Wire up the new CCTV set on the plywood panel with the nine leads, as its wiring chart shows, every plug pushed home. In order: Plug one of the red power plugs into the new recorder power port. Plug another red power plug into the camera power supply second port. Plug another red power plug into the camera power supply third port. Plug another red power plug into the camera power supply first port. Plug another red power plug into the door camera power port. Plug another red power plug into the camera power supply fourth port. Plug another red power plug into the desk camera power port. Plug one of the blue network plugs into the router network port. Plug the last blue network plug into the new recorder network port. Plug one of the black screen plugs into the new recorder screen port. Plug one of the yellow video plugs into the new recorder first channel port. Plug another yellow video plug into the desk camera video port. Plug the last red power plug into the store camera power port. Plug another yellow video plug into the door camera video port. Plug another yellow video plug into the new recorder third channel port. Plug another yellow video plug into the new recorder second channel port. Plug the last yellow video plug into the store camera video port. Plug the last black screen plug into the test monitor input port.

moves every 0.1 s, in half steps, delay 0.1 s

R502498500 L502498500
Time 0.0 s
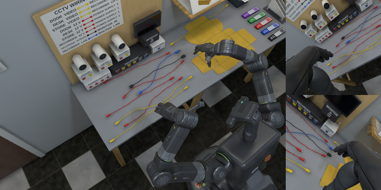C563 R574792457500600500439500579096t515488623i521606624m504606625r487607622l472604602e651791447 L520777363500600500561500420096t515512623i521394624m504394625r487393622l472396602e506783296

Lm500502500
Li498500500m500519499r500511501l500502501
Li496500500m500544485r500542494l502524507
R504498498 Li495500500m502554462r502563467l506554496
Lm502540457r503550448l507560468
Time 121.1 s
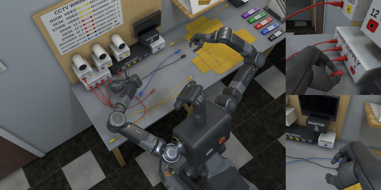C563 R563796480458588479456500590014t514527624i515567625m507544574r490540566l479539559e655804462 L433850453462571559584500554001t517465624i516443625m507455562r490457556l478458551e451803365

L495496508502498500500
L491496517
L491496517
L493498513
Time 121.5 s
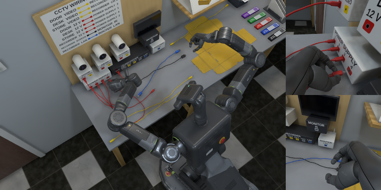C563 R563796480458588479456500590014t514527624i515567625m507544574r490540566l479539559e655804462 L432850455461571559584500555001t517465624i516442625m507455562r490457556l478458551e452804366

L493496509
L493496507
L494496504
L496498504
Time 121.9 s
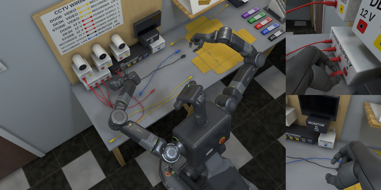C563 R563796480458588479456500590014t514527624i515567625m507544574r490540566l479539559e655804462 L430849458461571559584500555001t517465624i516442625m507455562r490457556l478458551e453804368

Lt501491497i501509497
Lt502488496i501512496
L498498500t502486495i502514495
Lt503484494i503516493
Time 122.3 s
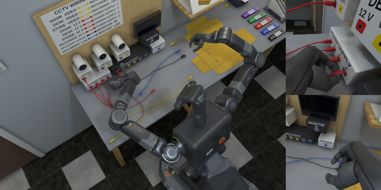C563 R563796480458588479456500590014t514527624i515567625m507544574r490540566l479539559e655804462 L430849458461571559584500555000t516464623i516442625m507455562r490457556l478458551e453804369

Lt503482493i503519492
L498498502502496498500t504475489i505525488
L496496506506490494500t504474488i505526487
L495496508507486491500t504473488i506527487
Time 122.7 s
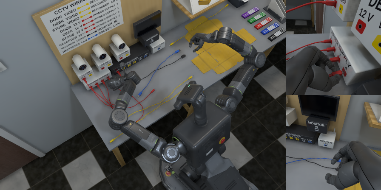C563 R563796480458588479456500590014t514527624i515567625m507544574r490540566l479539559e655804462 L430849458461571559583499556000t516464623i516443625m507455562r490457556l478458551e453804369

L493498511507484489500
L491500511507486491500
L491500513506492496500
L493500511504496498500
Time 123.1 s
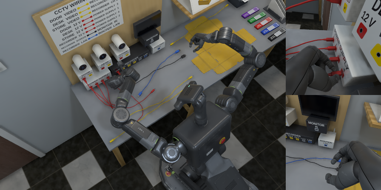C563 R563796480458588479456500590014t514527624i515567625m507544574r490540566l479539559e655804462 L429849460459571558576491564000t514463623i516442625m507455562r490457556l478458551e455805372

hold
L494500506
hold
Lt508475489i506528486
hold
L498500502
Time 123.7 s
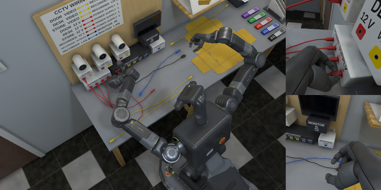C563 R563796480458588479456500590014t514527624i515567625m507544574r490540566l479539559e655804462 L429849460459571558575490565000t514462623i516442625m507455562r490457556l478458551e456806373

L502498498t506481492i504522490
L502496498t501493498i501508498
L500496498500498500500t499500500i499500500
Lt499501500i499499500
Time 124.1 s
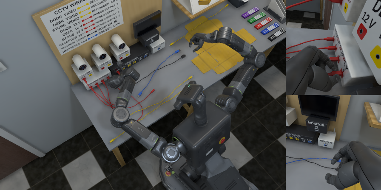C563 R562796481458588479456501590014t514527624i515567625m507544574r490540566l479539559e655804462 L429849460459570558575490565000t515463623i516441625m507455562r490457556l478458551e455805372

Lt500502500i500499500
Lt500502499i500499499
Lt501506500i500495499m500500502r500501501l500501501
Lt501507501i500493500r500501502
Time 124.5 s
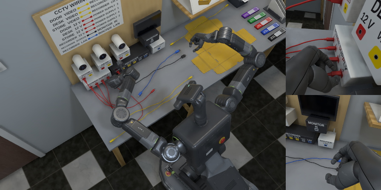C563 R563796481458588479456500590014t514527624i515567625m507544574r490540566l479539559e655804462 L429849460459571558575490566004t514466623i516439625m507455562r490457556l478458551e455805373

Lt501506501i499494500m500500505r500502506l501502505
Lt500504501i499498500m500502508r500501504l501501503
Lm499502508r500501506l501501506
Lm499501504r500501505
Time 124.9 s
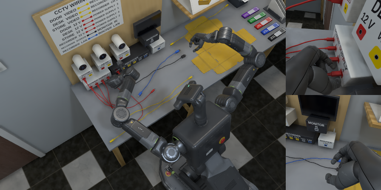C563 R563796480458588479456500590014t514527624i515567625m507544574r490540566l479539559e655804462 L429849460459571558575490566013t514473624i515432625m507457570r490459561l478460555e455805373

Lm500500502r500502503
Lm500499502r500500502l500500502
Lr500500501
Lt501500500
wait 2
L514486479t500501500i500499500
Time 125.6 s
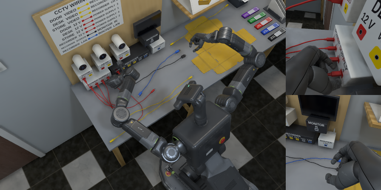C563 R563796480458588479456500590014t514527624i515567625m507544574r490540566l479539559e655804462 L429849460459571558575490566014t515474624i515432625m506457574r490460566l479461560e455805373

L529474460500504500500
L546470446502514502500
L556478443500524502500
L562490449500532502500
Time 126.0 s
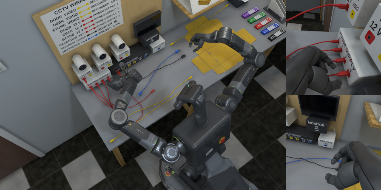C563 R563796480458588479456500590014t514527624i515567625m507544574r490540566l479539559e655804462 L435845453461570560578490562016t515474624i515431625m506457574r490460566l479461560e452802366

L563496457500536502500
L559498465500538502500
L556496471500540502500e486490455
L552498476500538502500
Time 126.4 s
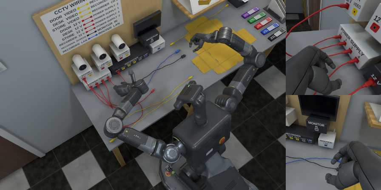C563 R563796480458588479456500590014t514527624i515567625m507544574r490540566l479539559e655804462 L448844445475569568591492541016t515475624i515431625m506457574r490460566l479461560e447800355

L548498478500538502500
L549498480498538502500
L547498482500540504500
L547498482500540504500
